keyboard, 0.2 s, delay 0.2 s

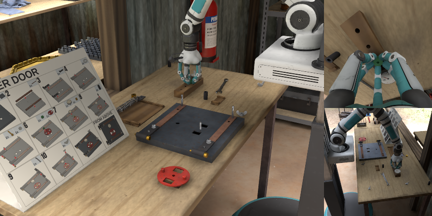R 112 657 1622, 0 100 1, 42 0 91, 23, tips 0 -19 147, 17 -6 148, 12 16 147, -12 15 147, -18 -6 147. Base. Camera 704, -1 44 90, 100 3 0

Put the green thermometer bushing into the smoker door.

> x17 little 0 -1 1
